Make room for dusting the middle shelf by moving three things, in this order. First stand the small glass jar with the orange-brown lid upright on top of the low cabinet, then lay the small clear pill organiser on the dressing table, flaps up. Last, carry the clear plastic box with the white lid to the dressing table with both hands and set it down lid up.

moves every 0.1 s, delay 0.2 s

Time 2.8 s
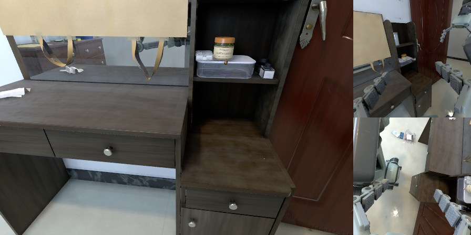C529 R535475282462590521517484597116e617475241 L448478284572507569569489428116e366546266

hold
R500501504500501500500
R501503512500502501500
R503507525500505503500
R505510537500508504500
R506512546500509505500e503507509
R507513550501510506500
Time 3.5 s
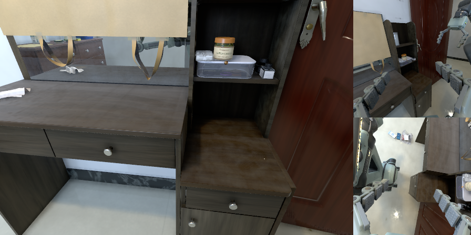C529 R536478292461589524525485596116e617477244 L448478284572507569569489428116e366546266

R508514551502511506500
R507514551502511506500
R506513551503511506500e500506511
R507513551503511506500e499506510
R507512551503511507500e499507512
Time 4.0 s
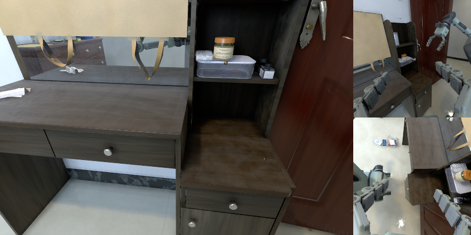C529 R540486321457583534545487589116e618481251 L448478284572507569569489428116e366546266

R507513552504511507500e499507513
R507513551504512506500
R507513551504512506500
R506513552504511507500
R506513551504511507500
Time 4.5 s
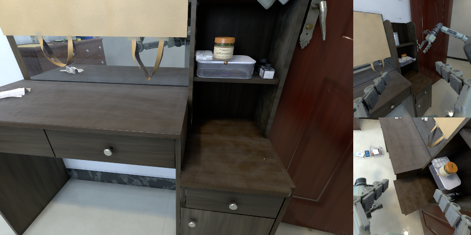C529 R543493349456576547564490576116e616484259 L448478284572507569569489428116e366546266

R506513551504511506500e492504516
R505514551504511506500e490504517
R504514551505511506500e489506520
R504514551504511506500e487508521
R504514550504511506500e485508522
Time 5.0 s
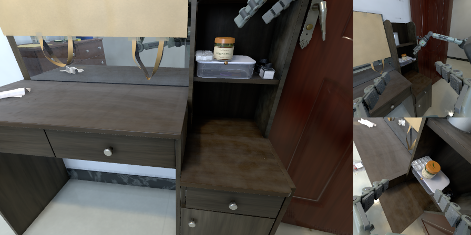C529 R546500375457569559577494563116e612487268 L448478284572507569569489428116e366546266

R503514548504510506500e483508522
R502511539503508505500
R501507526502506503500
R500503514502504502500
hold
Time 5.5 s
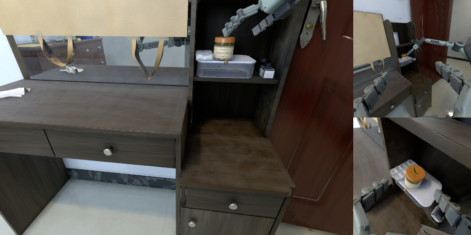C529 R548507400462561569588500548116e602492281 L448478284572507569569489428116e366546265

hold
hold
R500500501
R498503504
R495506508500499500470
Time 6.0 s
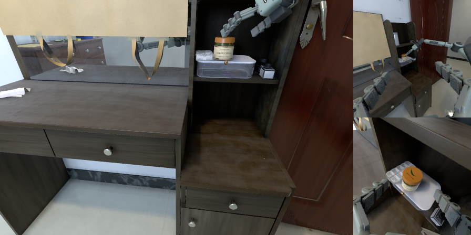C529 R548508402463560571588500547116e601492282 L448478284572507569569489428116e366546266

R491511514
R489515518
R488516519
R490514517
R493511513
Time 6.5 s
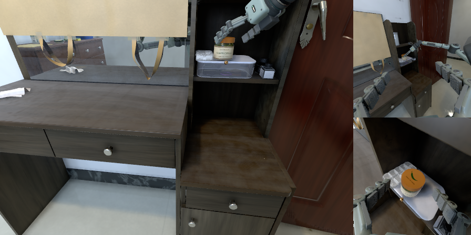C529 R543514409462561570588500548098e595496289 L448478284572507569569489428116e366546265

R496507509
hold
hold
R500500500500501500469
R500500500
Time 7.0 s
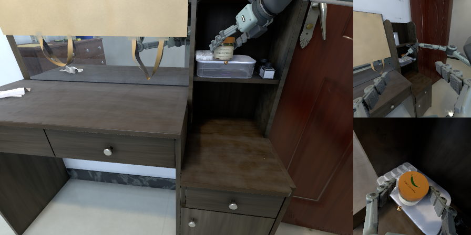C529 R541517414462560570588500547086e591498292 L448478284572507569569489428116e366546266

R500500500500500500500
hold
hold
hold
hold
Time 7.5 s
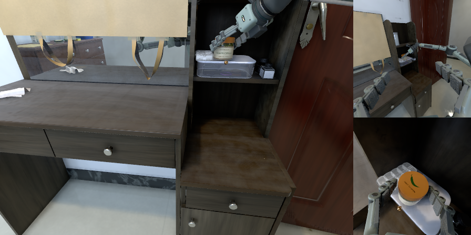C529 R541517414463560570588500547071e591498292 L448478284572507569569489428116e366546266

hold
hold
hold
R500495495500499500500
R501491488
R503488473500497500500
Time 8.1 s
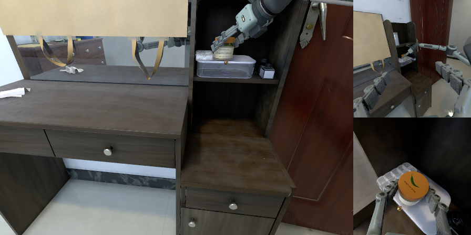C529 R541517413462560570588500547065e592498291 L448478284572507569569489428116e366546266

R505490460500495500500
R507499454500493500500
R507512453500493500500e538503469
R506526460499493500500e533509473
R505537468499494500500e527516480
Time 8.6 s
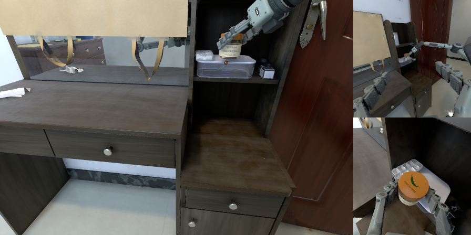C529 R543515395457560568584499554065e610496277 L448478284573507568569489428116e366546266

R503546479499495500500e521520487
R503549487e515520493
R502550493500497500500e511519497
R502551496
R503551498
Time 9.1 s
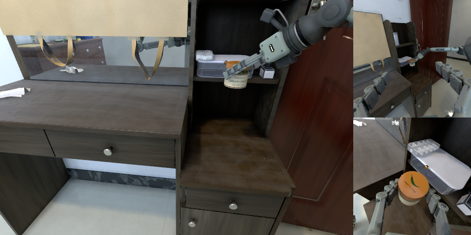C529 R546538381452560564580500561065e620505270 L448478284573507568569489428116e366546266

R503550498499499500500
R504550498
R505550498500499500500
R506550497e503519501
R506549496500499500500e502518501
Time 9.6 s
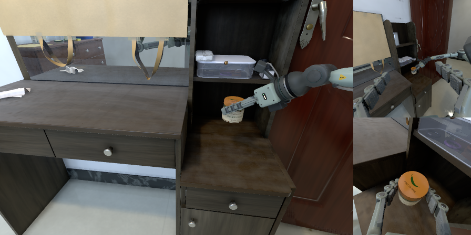C529 R547568380450561562578500563065e623518271 L448478284572507569569489428116e366546266

R504542497
R503535498
R502523499
R501514499
R500506499
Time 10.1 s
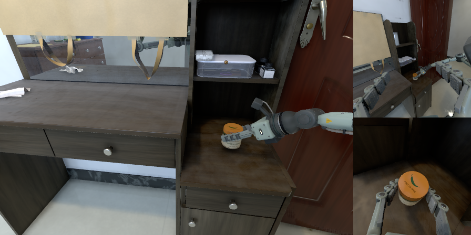C529 R550591379449561561577500564065e623527273 L448477284572507569569489428116e366546265

hold
hold
R500501500500500500528
hold
hold
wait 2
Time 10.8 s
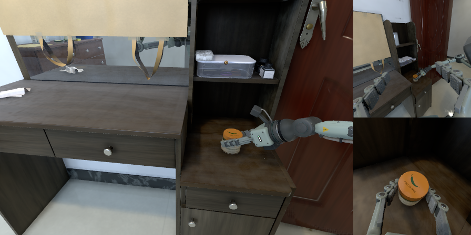C529 R550593379449560562577500563067e623527273 L448477284572507569569489428116e366546266

hold
hold
hold
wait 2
R502493498
R504485496
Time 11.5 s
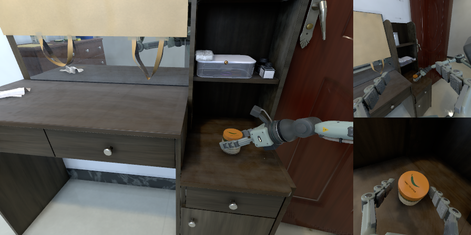C529 R550594379449560562577500563093e623527273 L448477284572507569569489428116e366546266

R505471494
R504460495499502500500
R500453500499504500500e500472494
R496451505500505500460e496470498
R494450507501505500460e494472499
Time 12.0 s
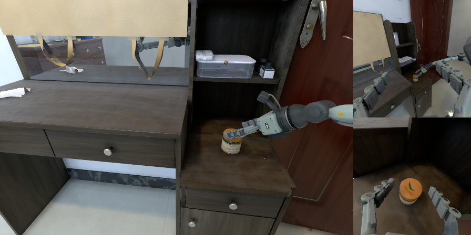C529 R551576377451561563579500561093e625519269 L448478284572507569569489428116e366546266

R494449506502505500460e494474498
R494449506503505501460e494477498
R495449508504505501460e494478498
R497450510504505501469e492479500
R497451513504506501500e489479502
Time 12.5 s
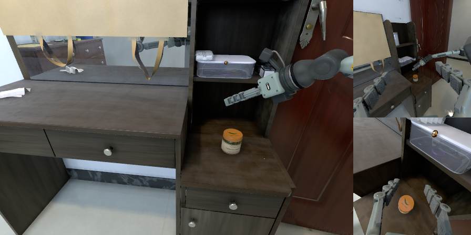C529 R548548381457557570585499553057e622505268 L448478284572507569569489428116e366546266

R498453519503508501500e485479506
R498457526503509501500e480480512
R499465535503510501500e475483518
R501474543503511502500e470487524
R501484548502511502500
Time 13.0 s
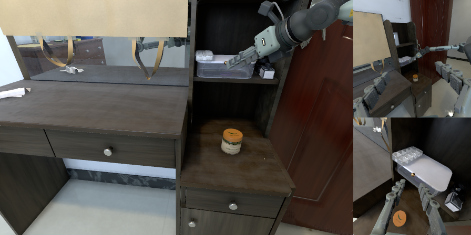C529 R547523394468552579592498539040e612494273 L448478284572507569569489428116e366546266

R502494550502511501500
R503503547501509501500
R503508541501507501500
R503510529502505501500
R502509517
